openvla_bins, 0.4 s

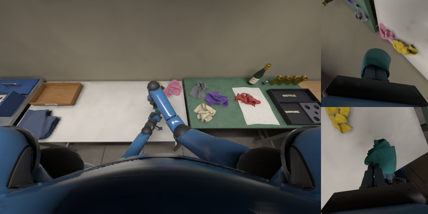R -39 -9 840, 1 50 86, 89 38 -23, 8. L -1 15 868, 42 -70 59, -76 9 65, 6. Base. Head 0 60. Camera 950, 0 -50 -87

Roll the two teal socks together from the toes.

128 128 131 128 128 129 49 128 128 128 128 128 128 0 128 128 128 128 128
